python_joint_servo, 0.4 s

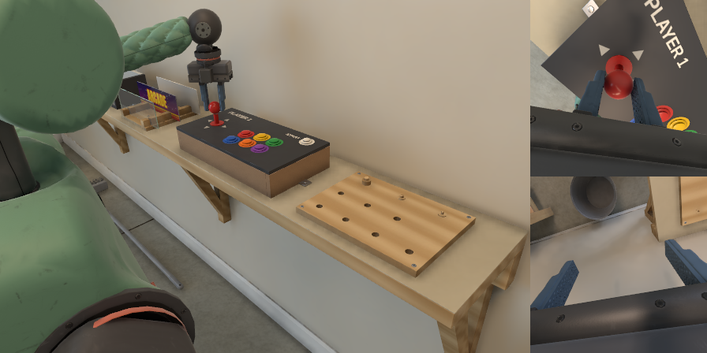R joints 138 57 -111 106 -60 102 -132, 657 -338 320, 0 0 -100, 0 100 0, 110. L joints 126 84 -109 118 101 -103 -103, 576 538 123, -1 0 -100, 69 -73 0, 34. Torso joints 482. Camera 60 -426 491, 50 72 -49, 80 -60 -7
right.servo_j([2.409, 0.988, -1.936, 1.843, -1.053, 1.788, -2.312])
right.gripper.move(0.110)
left.servo_j([2.203, 1.472, -1.904, 2.056, 1.761, -1.804, -1.791])
left.gripper.move(0.034)
torso.move(0.482)

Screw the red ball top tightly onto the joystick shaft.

left.servo_j([2.188, 1.475, -1.887, 2.058, 1.762, -1.805, -2.698])
left.gripper.move(0.031)
